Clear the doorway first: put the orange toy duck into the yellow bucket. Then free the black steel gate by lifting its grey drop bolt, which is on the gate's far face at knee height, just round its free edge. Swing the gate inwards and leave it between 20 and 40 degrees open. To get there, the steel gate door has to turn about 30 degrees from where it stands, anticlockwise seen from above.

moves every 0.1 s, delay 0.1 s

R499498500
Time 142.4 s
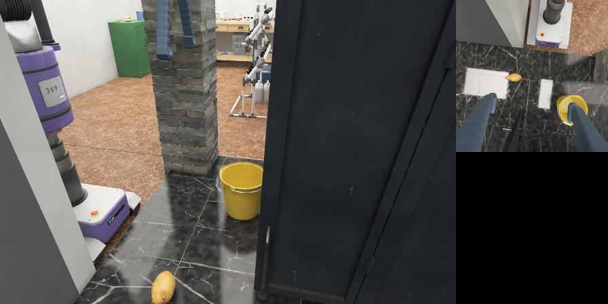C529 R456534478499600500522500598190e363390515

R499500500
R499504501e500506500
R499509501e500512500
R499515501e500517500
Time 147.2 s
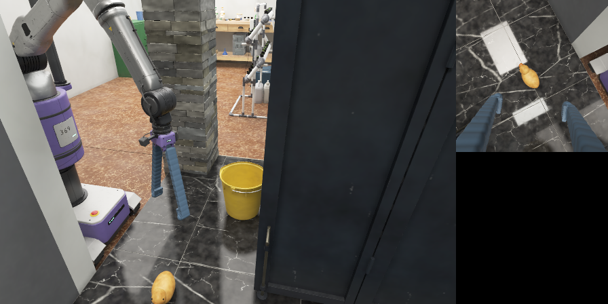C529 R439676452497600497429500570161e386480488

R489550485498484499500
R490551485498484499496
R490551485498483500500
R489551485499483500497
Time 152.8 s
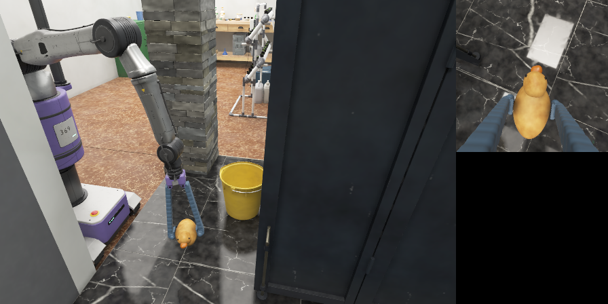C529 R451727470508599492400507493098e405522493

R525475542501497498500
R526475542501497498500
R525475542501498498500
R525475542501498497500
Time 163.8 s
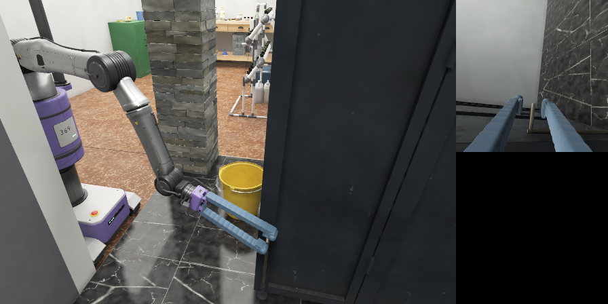C529 R533680413586534461466594508051e400547478

R500498500500500500460
R500498501500500500460
R499498501500500500477
hold
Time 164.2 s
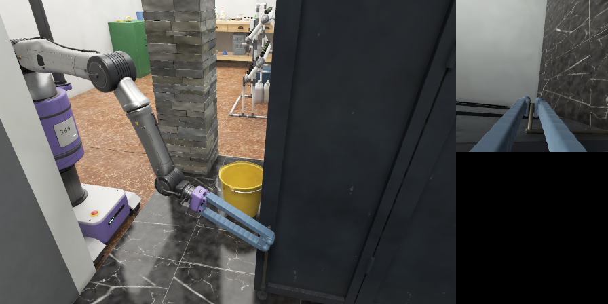C529 R533681413586535461466594508010e400547478

hold
R500494500
R500486500
R500477501
R500471501
R500472501
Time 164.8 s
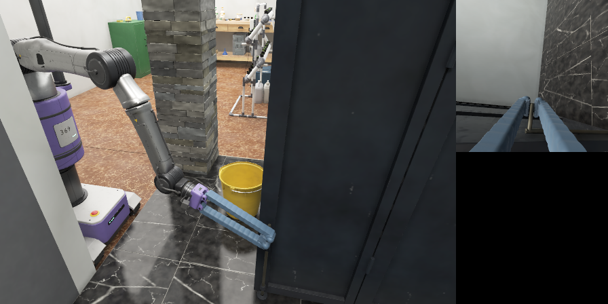C529 R533677413586535461466594508010e400543478

R500474501
R500477501
R500485501
hold
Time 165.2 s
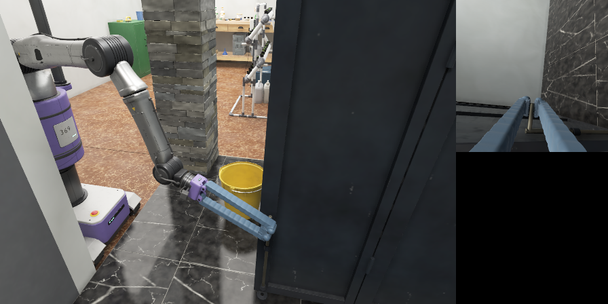C529 R533667413585535461466594508010e399534479

hold
hold
R500495489498499499500
R500496476497498500500
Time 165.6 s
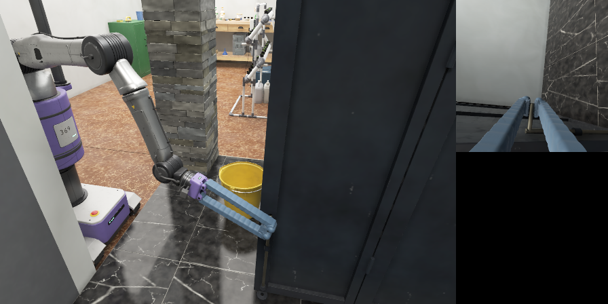C529 R533666413585535461466594508010e399533479

R501495463497497500500
R503495461497497500500
R505494460496498500500
R506494461496499500500
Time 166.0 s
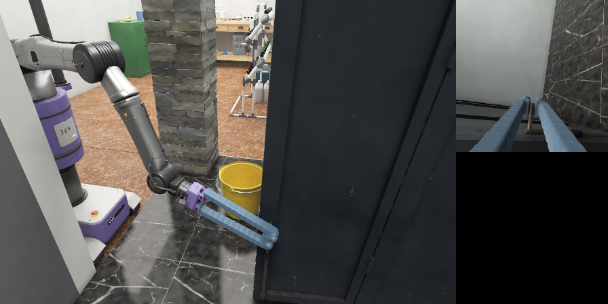C529 R533666401588533465466594503010e394539469

R507494462497499500500
R509495463497498501500
R510495464496498501500
R512495465496499500500
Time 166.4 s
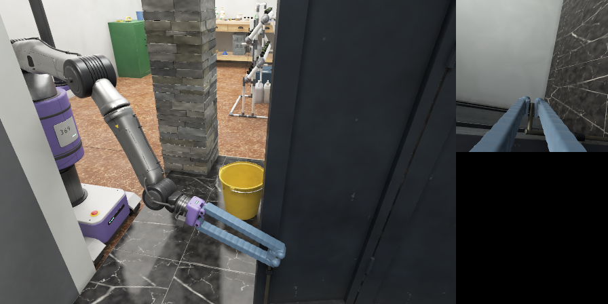C529 R536666385589532468465594497010e388548461

R511495470496500500500
R510495476496500499500
R507500483497500499500
R505506487
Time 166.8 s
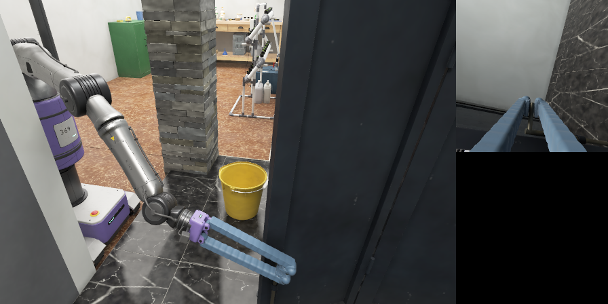C529 R541666371590531470465593492010e384563457

R502517494
R500524499
R499526501
R498520502500500500500
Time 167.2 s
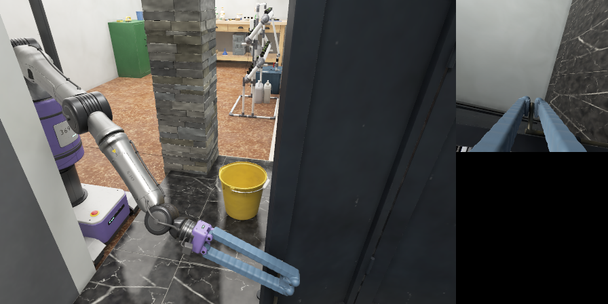C529 R543673367590531470465593490010e381578458

R498509502
hold
R499499501
hold
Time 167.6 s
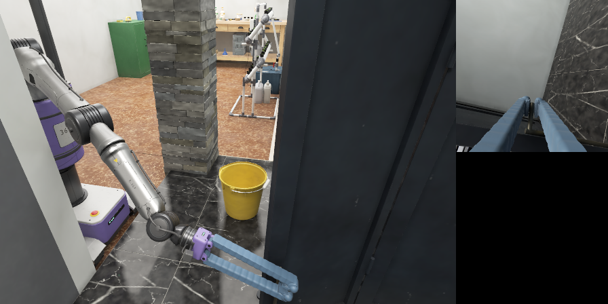C529 R543679368590531470465593490010e379587459

hold
hold
R499496500500500500537
hold
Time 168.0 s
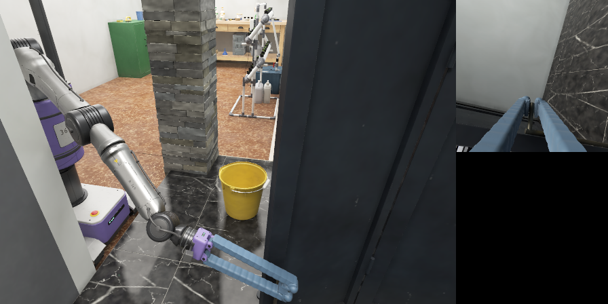C529 R543680368590531470465593490010e379588460

hold
hold
R498500501
R491497503
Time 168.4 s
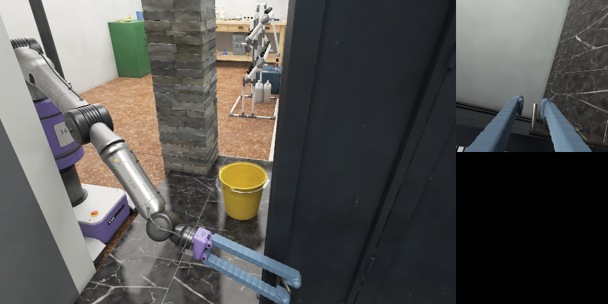C529 R543679368590531470465593490047e379587459

R482493505
R476488506500500500505
R472488508500501501500
R469487509500501501511
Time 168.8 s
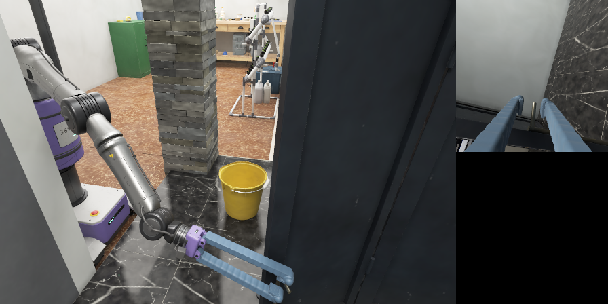C529 R536677369590530469466593490051e381574456

R466486510501502501500
R462486512501503501500
R461484513501504500511
R459484513501504500500
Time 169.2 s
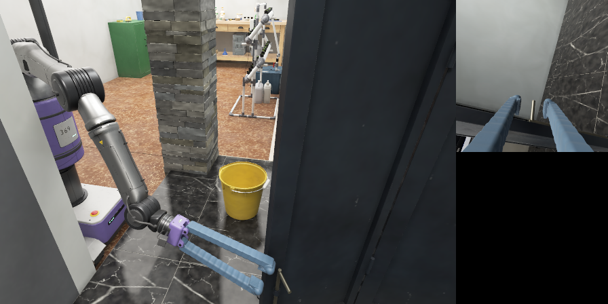C529 R522672374589530465465593491062e381552453

R461486512500504501506
R468487510500504501500
R479491507
R490495504
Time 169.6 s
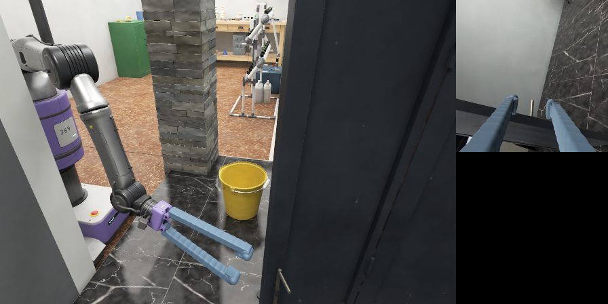C529 R506667379586530459464593494078e381537453

hold
R500499500
hold
hold
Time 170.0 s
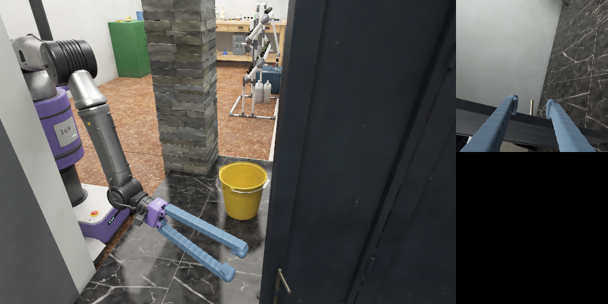C529 R503666380586531459464593494078e380534453

hold
hold
hold
hold
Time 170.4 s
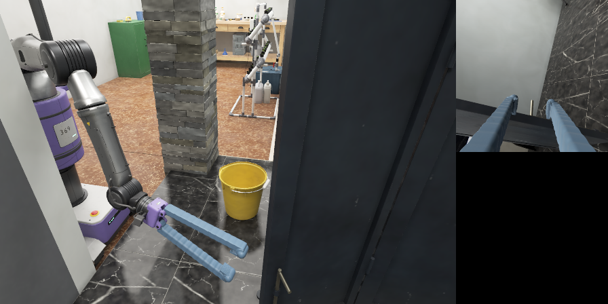C529 R503666380586531459464593494078e380534453

hold
hold
hold
hold
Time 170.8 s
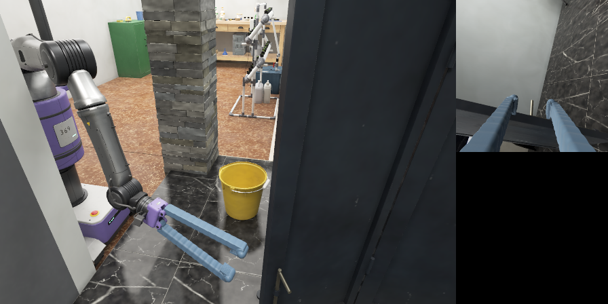C529 R503666380586531459464593494078e380534453

done
